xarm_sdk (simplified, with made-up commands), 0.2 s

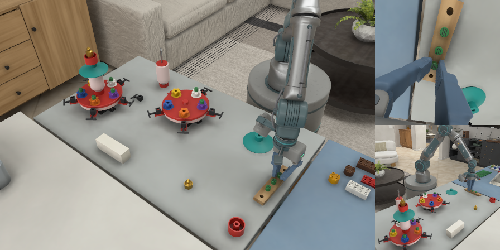R 494 210 778, 0 0 -100, -5 -100 0, 14. Base. Camera 1216 465 1640, -56 -49 -67, -64 77 -3
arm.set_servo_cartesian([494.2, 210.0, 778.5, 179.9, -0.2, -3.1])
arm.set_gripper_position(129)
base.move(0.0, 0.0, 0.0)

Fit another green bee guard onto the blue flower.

arm.set_servo_cartesian([494.3, 210.3, 779.1, 179.9, -0.2, -3.1])
arm.set_gripper_position(0)
base.move(0.1, 0.1, 0.0)
